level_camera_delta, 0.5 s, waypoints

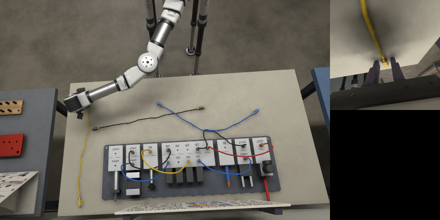R -450 1094 479, -8 82 56, -99 0 -13, 28. Base. Camera 1110, -4 94 33, 100 4 0

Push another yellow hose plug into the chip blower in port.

R500503500500500500472 B500500500
